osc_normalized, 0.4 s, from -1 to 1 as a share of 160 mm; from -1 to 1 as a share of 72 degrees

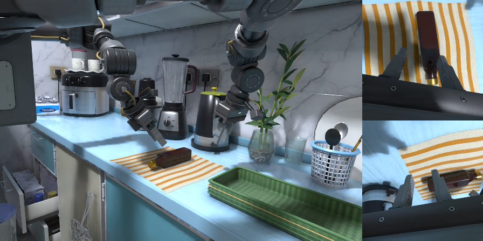R 620 -237 111, 2 34 -94, -100 6 0, 32. L 517 -63 89, 56 -23 -79, -36 -93 2, 55. Camera 9 -601 297, 74 65 -19, 66 -75 5

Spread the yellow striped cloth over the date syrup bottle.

[0.049, 0.631, -0.052, 0.000, 0.000, 0.000, 0.41, -0.113, 0.254, 0.003, -0.030, -0.024, -0.351, 0.16]
